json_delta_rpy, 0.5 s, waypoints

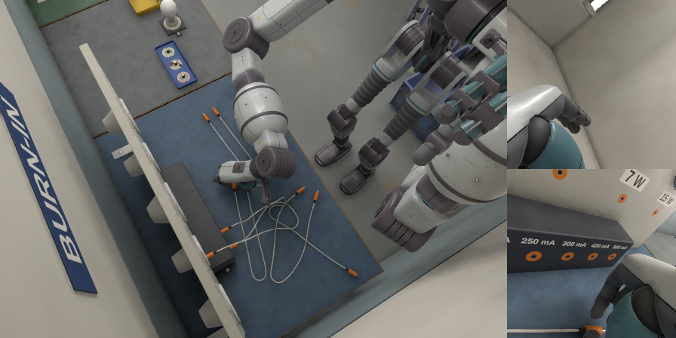R 699 -48 822, 0 0 -100, 59 -81 0, 7, tips 24 39 133, 26 78 136, 8 54 93. L 641 271 1645, 96 -6 -27, -27 2 -96, 119, tips 21 14 152, 30 -130 154, 6 -130 154. Base. Camera 912 284 2021, -23 -27 -94, -79 62 2

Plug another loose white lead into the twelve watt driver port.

{"right": {"position": {"x": 2.0, "y": 3.9, "z": -27.0}, "rotation": {"roll": 0.0, "pitch": 0.1, "yaw": -2.0}, "grip": 0.05, "thumb": {"thumb_x": 0.3, "thumb_y": 0.7, "thumb_z": 0.0}, "index": {"index_x": 0.2, "index_y": -0.3, "index_z": 0.0}, "middle": {"middle_x": 0.0, "middle_y": 0.0, "middle_z": 0.6}}, "left": {"position": {"x": -0.3, "y": -0.9, "z": 0.3}, "rotation": {"roll": 0.0, "pitch": 0.0, "yaw": -0.1}, "thumb": {"thumb_x": 0.0, "thumb_y": -0.1, "thumb_z": 0.0}, "index": {"index_x": 0.0, "index_y": 0.1, "index_z": 0.0}, "middle": {"middle_x": 0.0, "middle_y": 0.1, "middle_z": 0.0}}, "base": {"forward": -0.1, "left": -0.8, "turn_left": 0.0}}
